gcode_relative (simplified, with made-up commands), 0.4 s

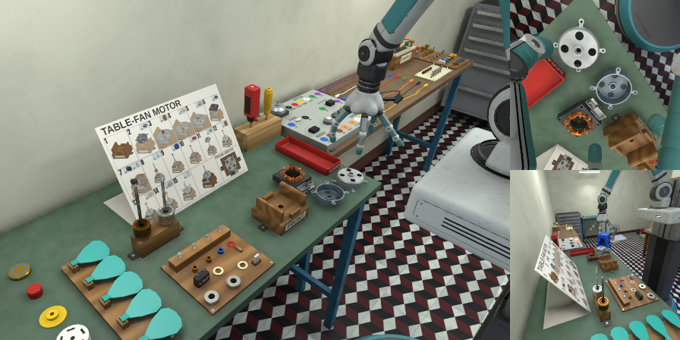R 452 -151 191, -1 0 -100, 4 100 0, 132, tips 0 -75 147, 113 -36 129, 43 60 147, -43 60 147, -113 -36 129. Base. Camera 4 819 761, 54 -62 -57, -74 -68 4

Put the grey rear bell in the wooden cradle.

G91 G1 X-2.1 Y52.1 Z-72.1 A0.3 B0.2 C-2.0 S109.8
M100 (thumb) 0.0 8.2 0.1
M100 (middle) -3.4 -4.5 -0.1
M100 (ring) 4.0 -4.4 -0.1
